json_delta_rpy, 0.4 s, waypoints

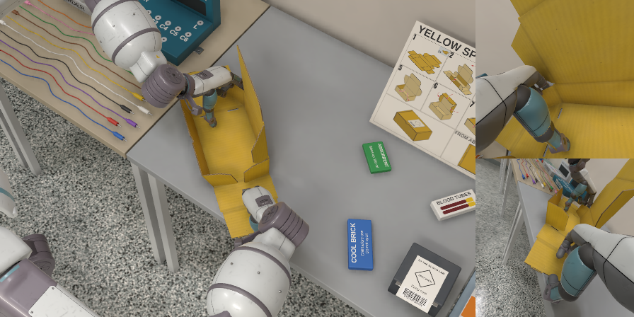R 660 -208 1, 2 7 -100, 13 99 7, 26, tips 25 25 134, 25 88 135, 8 54 93. L 729 135 37, 30 -7 -95, -86 -45 -24, 77, tips 20 10 151, 21 -121 155, 9 -55 93. Base. Camera 327 -898 1483, 21 50 -84, 92 -38 0

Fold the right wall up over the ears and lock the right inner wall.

{"right": {"position": {"x": 2.3, "y": 8.4, "z": -6.5}, "rotation": {"roll": 0.4, "pitch": 0.2, "yaw": 0.3}, "grip": 0.10, "thumb": {"thumb_x": -2.0, "thumb_y": 5.1, "thumb_z": -0.5}, "index": {"index_x": -0.3, "index_y": 0.6, "index_z": 0.3}, "middle": {"middle_x": -0.2, "middle_y": 0.1, "middle_z": -0.1}}, "left": {"position": {"x": 3.4, "y": 0.3, "z": -15.5}, "rotation": {"roll": 1.2, "pitch": -2.2, "yaw": 0.7}, "grip": 0.62, "thumb": {"thumb_x": 6.5, "thumb_y": -0.1, "thumb_z": 0.3}, "index": {"index_x": 1.4, "index_y": 7.7, "index_z": 2.1}, "middle": {"middle_x": -1.0, "middle_y": 0.0, "middle_z": 0.0}}, "base": {"forward": 0.0, "left": 0.1, "turn_left": 0.0}}
